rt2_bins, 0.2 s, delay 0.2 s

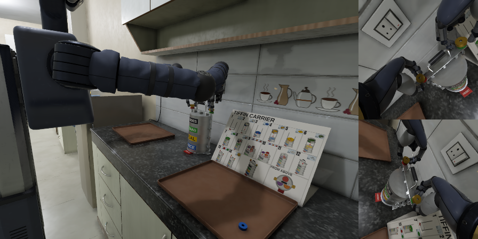R 701 -106 267, 0 0 -100, 67 74 0, 28, tips 14 25 124, 23 68 126, 6 68 125, -10 43 56, -22 42 51. L 705 51 266, 0 0 -100, -98 20 0, 25, tips 16 -27 124, 25 -67 125, 7 -67 125, -10 -43 56, -22 -42 51. Base. Camera -26 -743 426, 61 76 -23, 78 -62 4

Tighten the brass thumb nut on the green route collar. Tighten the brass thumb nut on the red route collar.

0 128 128 128 128 128 135 180 128 128 128 128 128 128 128 128 128 128 127 129 128 128 128 128 128 128 128 128 142 191 128 128 128 128 128 128 128 128 128 128 128 128 128 128 128 128 128 128
